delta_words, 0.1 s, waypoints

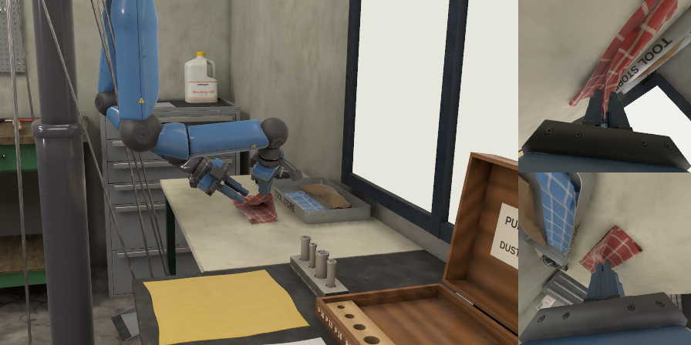R 20 396 1509, -8 80 60, -48 50 -72, 2. L -44 433 1572, 83 56 -2, 46 -67 59, 15. Base. Camera 1289, 0 23 97, 100 -1 0

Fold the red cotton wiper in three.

R left 1 tipright 1 close 2 L right 17 down 11 near 1 tipaway 0 B500500500
